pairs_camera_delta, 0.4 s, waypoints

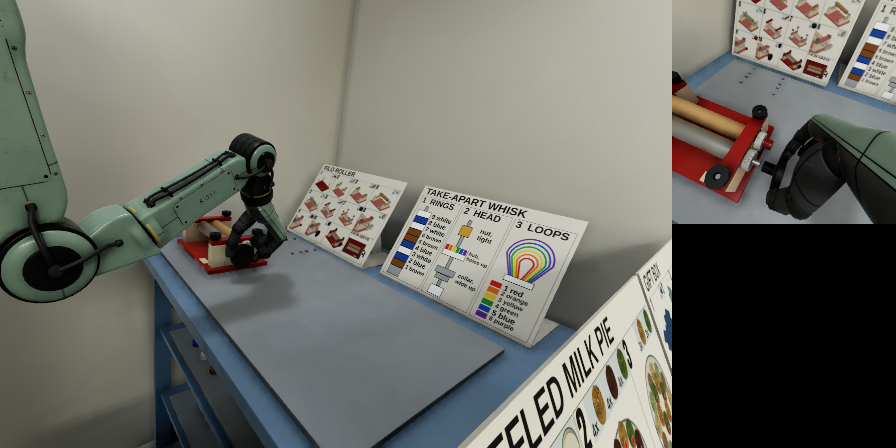R -216 71 789, -57 78 25, 67 27 69, 31, tips 20 22 149, 21 90 150, 8 54 76, -14 52 68. Base. Camera 370, 13 -96 -25

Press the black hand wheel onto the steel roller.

position x=-6 y=-1 z=+7 rotation rx=+0.9 ry=+0.4 rz=+0.9 grip=-15 thumb thumb_x=+5 thumb_y=+39 thumb_z=-11 index index_x=+4 index_y=-39 index_z=-12 middle middle_x=+0 middle_y=-1 middle_z=+0 ring ring_x=+0 ring_y=-1 ring_z=+0 | base forward=+0 left=+0 turn_left=+0.0
